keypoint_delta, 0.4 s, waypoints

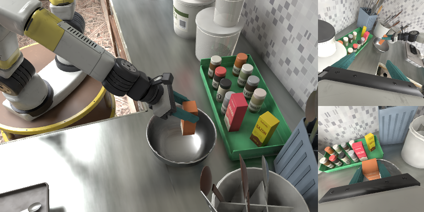R 93 652 508, 75 65 8, 11 0 -99, 44. L 38 480 966, 25 61 -76, -87 -21 -45, 110. Camera 846, -1 77 63, 100 1 0

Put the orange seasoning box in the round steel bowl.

R500549500502499492500498508 L500500500500500499500500499
